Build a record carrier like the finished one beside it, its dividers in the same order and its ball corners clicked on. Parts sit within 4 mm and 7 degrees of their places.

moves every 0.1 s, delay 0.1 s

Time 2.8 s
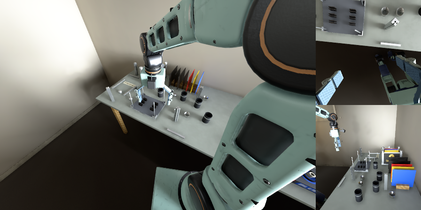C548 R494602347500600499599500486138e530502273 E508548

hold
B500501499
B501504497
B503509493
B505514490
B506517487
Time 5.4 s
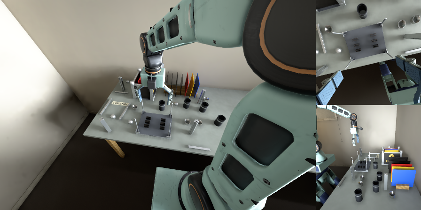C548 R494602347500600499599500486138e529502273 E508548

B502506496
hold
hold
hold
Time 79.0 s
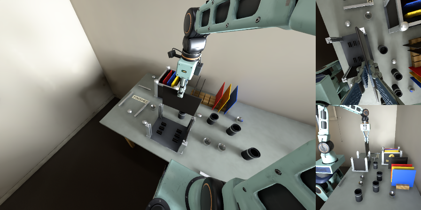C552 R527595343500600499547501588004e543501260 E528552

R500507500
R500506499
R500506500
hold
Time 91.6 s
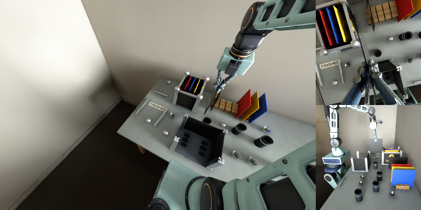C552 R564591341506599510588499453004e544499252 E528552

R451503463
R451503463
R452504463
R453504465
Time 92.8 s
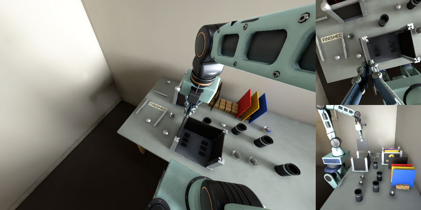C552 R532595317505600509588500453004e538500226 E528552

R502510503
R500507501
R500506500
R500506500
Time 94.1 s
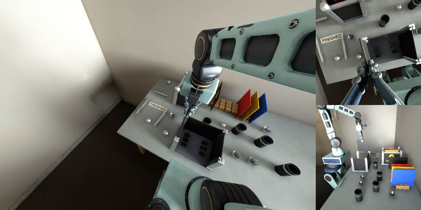C552 R533594317505599511588501453004e537500225 E528552

hold
hold
R501502503
R501503504
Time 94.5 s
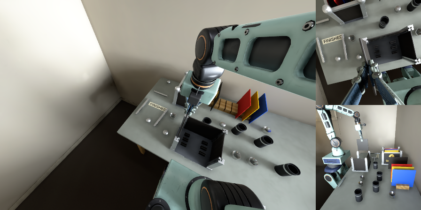C552 R533594317505599512588501453004e537500224 E528552

R501505504
R501507503
R500507501
R500507501500500500500
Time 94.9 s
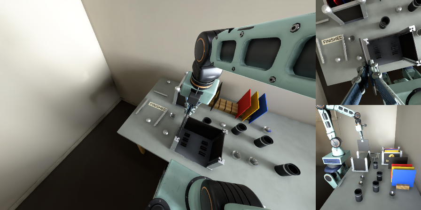C552 R533596318505599511588501453004e538500227 E528552

R501508502
R501508501
R501506501
hold
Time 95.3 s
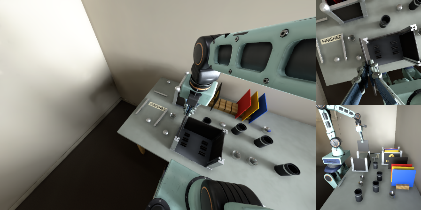C552 R533598318505599512588501453004e538500228 E528552

hold
R501499502
R502493502
R501489501501500500500
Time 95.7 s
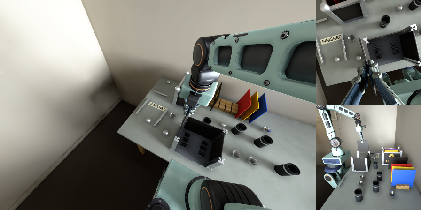C552 R533598318505599511588501453004e538500227 E528552

R500489498
R500493497501500499500
hold
hold
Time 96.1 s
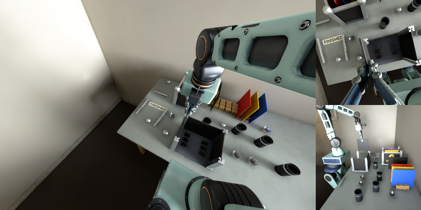C552 R533594318506599512588501453004e537500224 E528552

hold
R499505499
R498509499
R499509499
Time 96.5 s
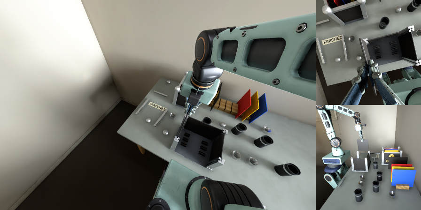C552 R533596317506599512588501453004e537500225 E528552

R500507500
R500506500
R500506500
R500504500
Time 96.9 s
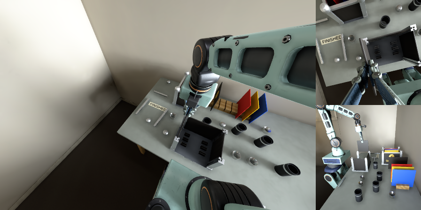C552 R533599317506599512588501453004e537500226 E528552

R500502500
hold
hold
R500507500
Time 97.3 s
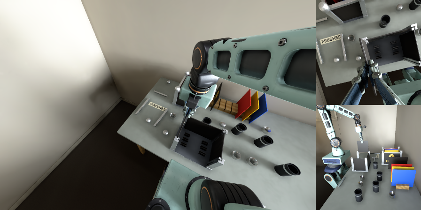C552 R533599317506599512588501453004e537500226 E528552

R500516500
R500526500
R500534500
R500540500
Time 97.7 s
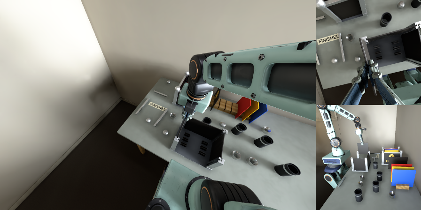C552 R533610317506599512588500453004e538499231 E528552

R500542500
R500541500
R500538500
R500531500
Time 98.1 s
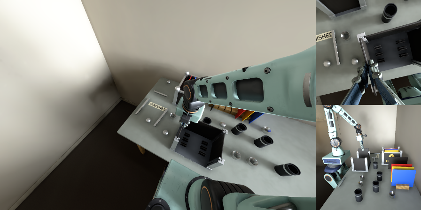C552 R533628317506599512588501453004e539499245 E528552

R500524499
R500517499
R500511499
R500506500
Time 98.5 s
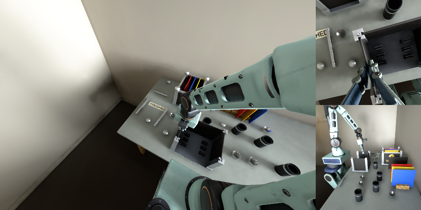C552 R532636317506599512588501453004e540499253 E528552

hold
hold
R500503499499500500512
hold
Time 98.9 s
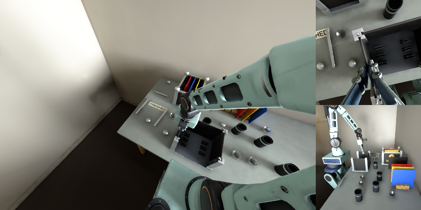C552 R532637317506599512588500453011e540499253 E528552

hold
hold
R500498500
R500492501
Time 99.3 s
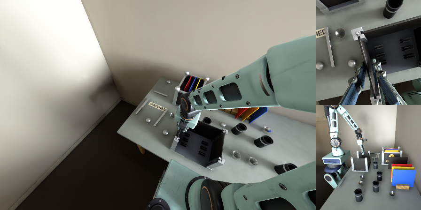C552 R532637317506599512588500453018e540500254 E528552

R501482501
R501466500
R502453501
R509450508
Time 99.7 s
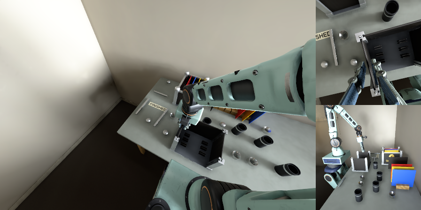C552 R533623317506599512588501453018e539499241 E528552

R519454517499500500506
R531470528498500500500
R539487536498500501500
R544501541498500501500
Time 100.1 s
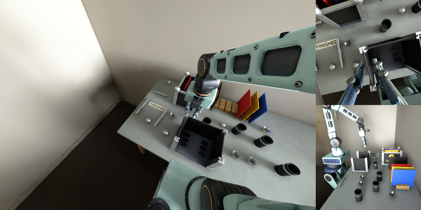C552 R545609328504599510589501454024e540499243 E528552

R545508541498500500500
R544511541499500500500
R544511541499500500500
R544511540499500500500
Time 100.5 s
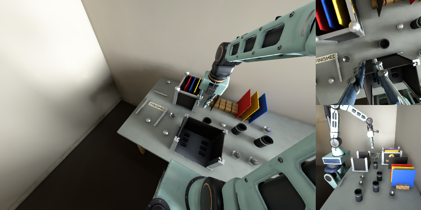C552 R566614348503600506589501454024e548502264 E528552

R544511540499500500500
R544511540499500500500
R544511540499500500500
R544511540499500500500
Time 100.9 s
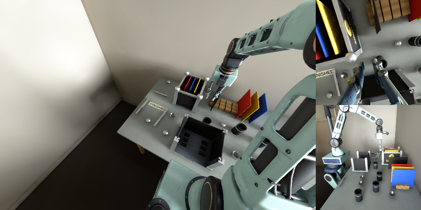C552 R583618363501600504589500454024e558511284 E528552

R544511540
R544511541499500500500
R543510540
R542511539499500500500
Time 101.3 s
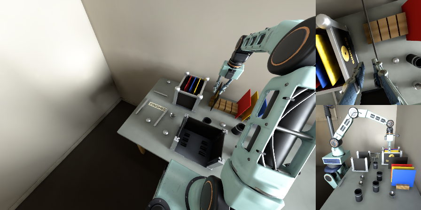C552 R604623382500600501589500454024e569527301 E528552

R539510536
R528507527500500500500
R517504517
R508501508
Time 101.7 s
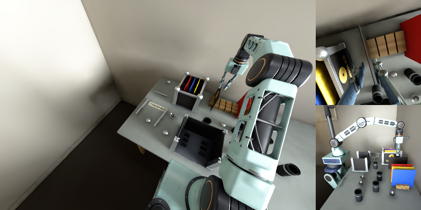C552 R614626392499600499589500454024e577547313 E528552

hold
R500499501
hold
hold
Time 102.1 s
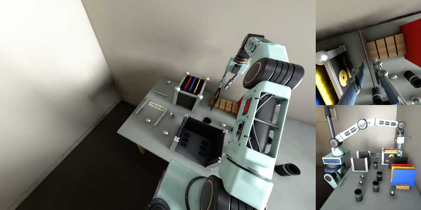C552 R615626393500600500589500454024e578547313 E528552

R499506500
R498514500499500499500
R498524501499500498500
R499529501
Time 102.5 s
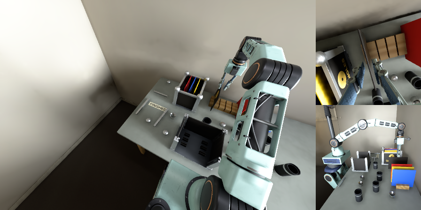C552 R615632393502600499589498454024e577549314 E528552

R499523500
R500515500
hold
R500502500
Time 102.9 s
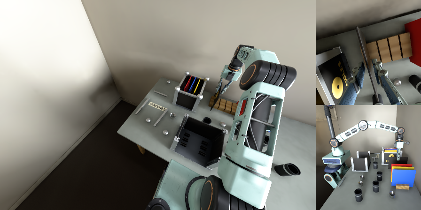C552 R614639393502600499589498454024e577550315 E528552

hold
hold
R500500500500500500476
hold
hold
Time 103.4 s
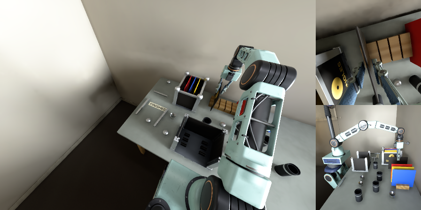C552 R614639393502600499589498454010e577550315 E528552

hold
hold
hold
R500498500
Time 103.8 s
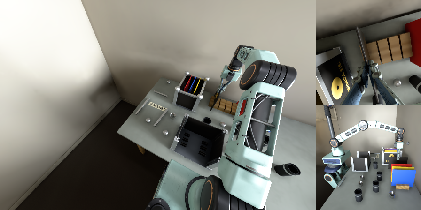C552 R614639393502600499589498454004e577550315 E528552

R500491500
R500481500
R500466500
R500452500
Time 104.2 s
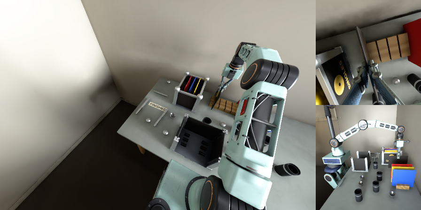C552 R614628393502600499589498454004e577548314 E528552

R500444499
R500444495500499500500
R502452483499494500500
R505462468499489500500
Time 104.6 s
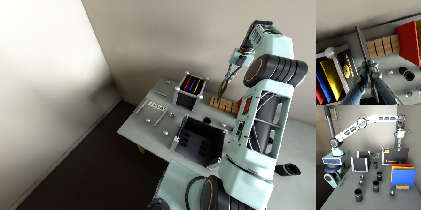C552 R615606388502600499591498459004e576542310 E528552

R507477454500484501500
R507487445500481501500
R507491441500479500500
R508491440499479500500
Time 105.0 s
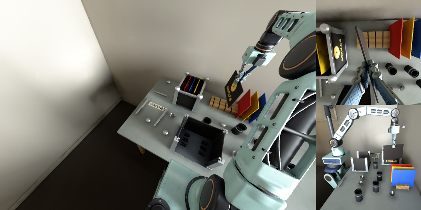C552 R618600368502600501599498483004e574520290 E528552

R508492441498479500500
R508493441498479500500
R507492442499479501500
R507491442499479501500
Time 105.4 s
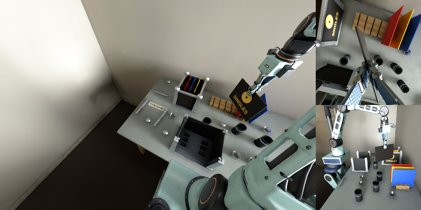C552 R621597342501600501599498515004e569508271 E528552

R508492442498479500500
R508492441498479500500
R508492442499479500500
R508491442499479500500
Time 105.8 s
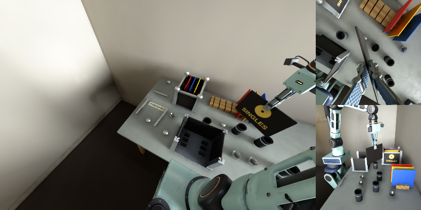C552 R625593313501600502587498549004e561502257 E528552

R508491442498479501500
R508492442498479501500
R508492443499479500500
R508491443499479500500
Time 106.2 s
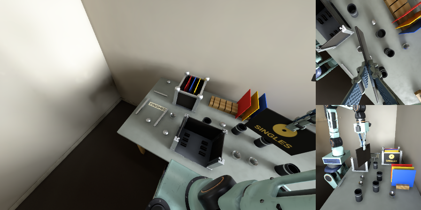C552 R628590291500600501570499571004e553500248 E528552

R507492445499480500500
R507493452499483500500
R505495466498487500500
R503497479498492500500
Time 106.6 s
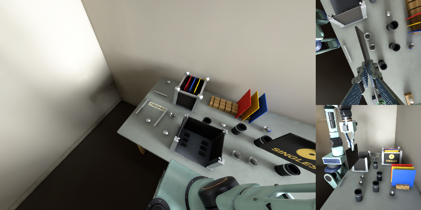C552 R630587271499600501550500587004e548499244 E528552

R502499491499496500500
hold
R500499500
hold
B500501500
B499503500
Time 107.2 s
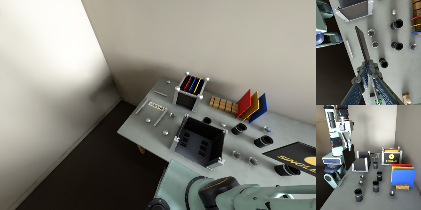C552 R631586268499600500547500588004e548499244 E528552

B499506500
B498509500
B496513500
B495517500
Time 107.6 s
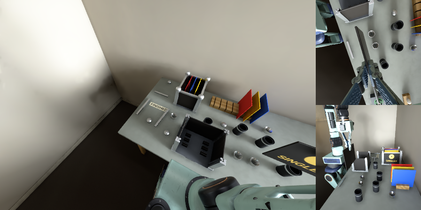C552 R631586268499600500547500588004e547499244 E528552

B494520500
B494523500
B493526500
B492529500
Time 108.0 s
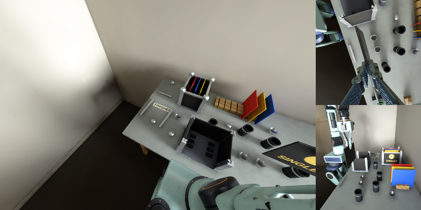C552 R631586268499600500547500588004e548499244 E528552

B491532500
B491534500
B491535500
B490536500
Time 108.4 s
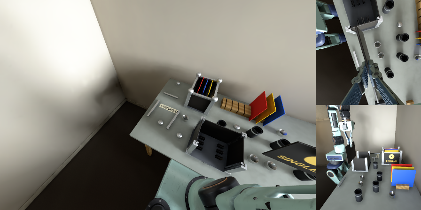C552 R631586268499600500547500588004e548499244 E528552

B490537500
B490538501
B490538501
B489538500
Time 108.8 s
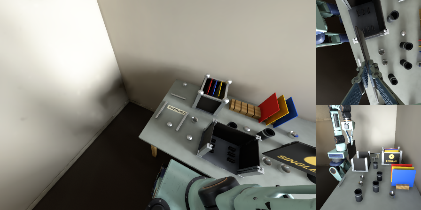C552 R631586268499600500547500588004e546499244 E528552

B489538500
B490536500
B491535500
B491534500
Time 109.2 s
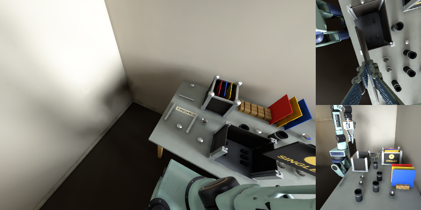C552 R631586268499600500547500588004e548499244 E528552

B492531500
B492528500
B493526500
B494523500
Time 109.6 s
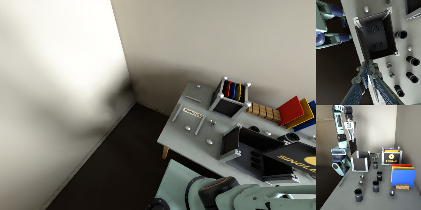C552 R631586268499600500547500588004e547499244 E528552

B495520500
B495517500
B496513500
B497509500
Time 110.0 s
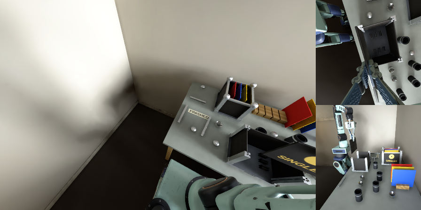C552 R631586268500600500547500588004e548499243 E528552

B499506500
hold
hold
hold
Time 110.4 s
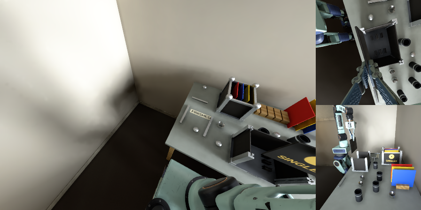C552 R631586268500600500547500588004e548499243 E528552

hold
hold
E496500
E478500
E447500
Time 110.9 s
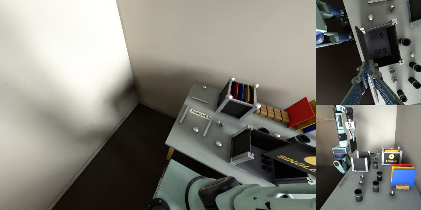C552 R630586270499600500546500589004e548499244 E527552

E414500
E386500
E374500
E377500
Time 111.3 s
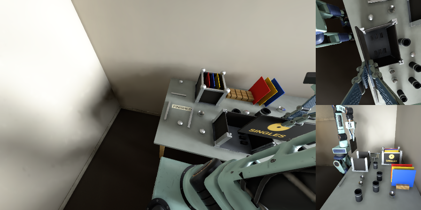C552 R608586315499600500511500599004e541499261 E506552

E396500
E429500
hold
hold
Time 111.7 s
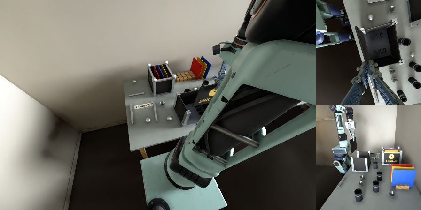C552 R565586353500600500469500595004e525499276 E482552

hold
hold
hold
hold
R500502500
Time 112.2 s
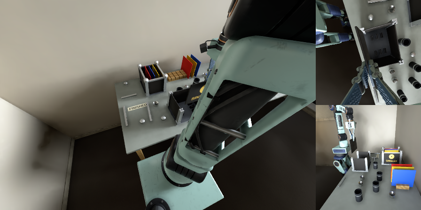C552 R561586355500600500466500594004e524499277 E480552

R499511499499500500500
R498521499498500500500
R498523499
R499518499
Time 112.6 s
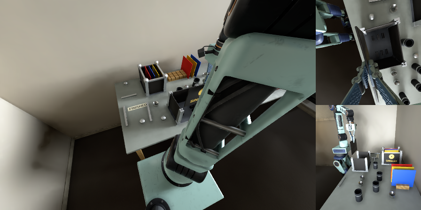C552 R560594354500600498466502594004e525499279 E480552

R499512499
R499508500
R500507500
R500506500
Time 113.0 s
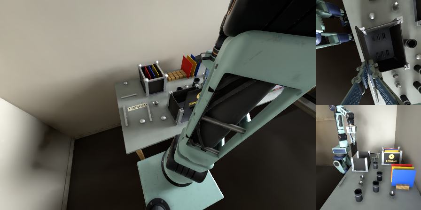C552 R560598354500600498466502594004e525499280 E480552

hold
R500501500
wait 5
R501499500
hold
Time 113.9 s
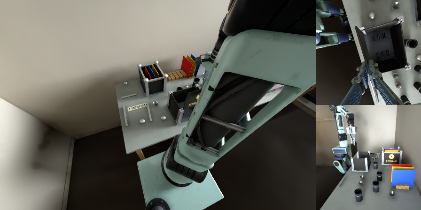C552 R560599354500600498466502594004e525499280 E480552

hold
hold
R500507500
R500516499
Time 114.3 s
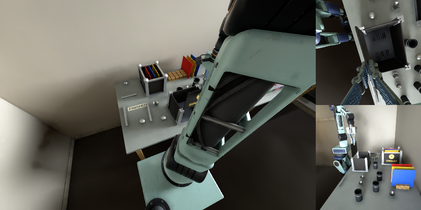C552 R560600354500600498466502594004e526499281 E480552

R500527500
R500535500
R500540500
R500541500
